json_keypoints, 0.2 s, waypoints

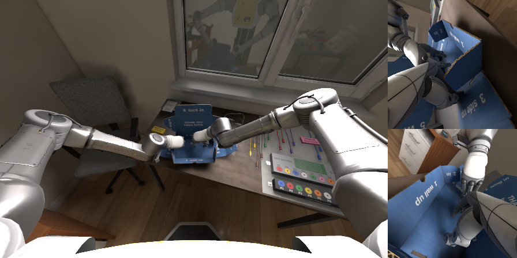R 591 -31 21, 16 -1 -99, 5 100 0, 28, tips 13 19 133, 17 79 134, 7 48 73, -11 45 65. L 604 104 35, 62 15 -77, -12 99 10, 0, tips 17 -41 134, 18 -54 135, 7 -49 68, -11 -46 60. Base. Head 0 49. Camera 132 1 705, 66 0 -75, 0 -100 0
{"right": {"points": [571.8, -30.2, 139.0, 590.2, -54.9, 20.6, 592.6, -6.8, 20.7], "thumb": [13.4, 18.9, 133.4], "index": [16.5, 78.9, 134.3], "middle": [6.9, 47.8, 73.1], "ring": [-10.7, 44.9, 65.0]}, "left": {"points": [529.9, 86.8, 127.0, 603.3, 114.3, 35.6, 605.6, 94.5, 33.7], "thumb": [17.0, -40.8, 133.7], "index": [18.2, -53.7, 135.1], "middle": [7.2, -48.5, 67.6], "ring": [-10.8, -46.4, 60.0]}, "base": [0.0, 0.0, 0.000], "head": [-0.001, 0.849]}

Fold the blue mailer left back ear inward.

{"right": {"points": [558.4, -34.2, 181.8, 582.1, -43.5, 64.1, 583.1, -23.5, 64.5], "thumb": [15.5, 45.1, 127.8], "index": [20.0, 52.5, 127.6], "middle": [6.9, 47.7, 70.1], "ring": [-10.8, 45.9, 62.2]}, "left": {"points": [530.7, 86.6, 123.3, 603.4, 114.6, 31.5, 605.7, 94.8, 29.5], "thumb": [19.8, -69.3, 121.2], "index": [24.2, -24.9, 120.2], "middle": [7.2, -48.5, 67.5], "ring": [-11.5, -46.0, 60.0]}, "base": [0.1, 0.0, 0.000], "head": [0.001, 0.849]}
